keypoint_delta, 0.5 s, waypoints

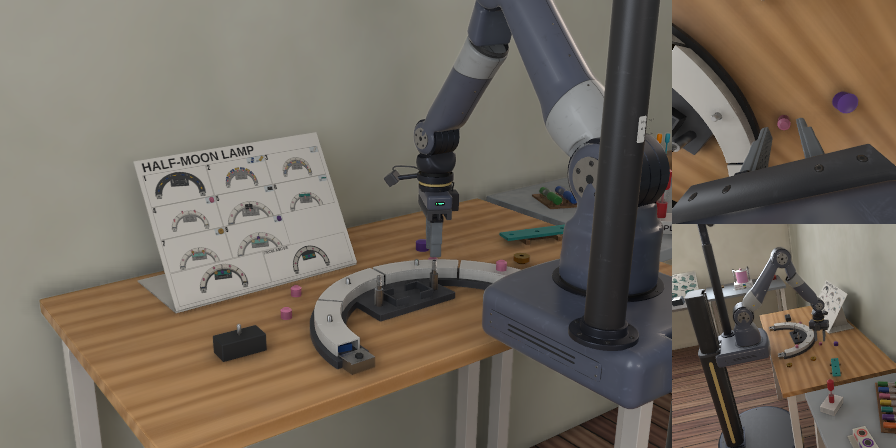R 185 571 1527, 0 100 0, -6 0 100, 38. Base. Camera 612, 0 32 95, 100 1 0

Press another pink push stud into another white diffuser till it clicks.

R500525500 B500500500
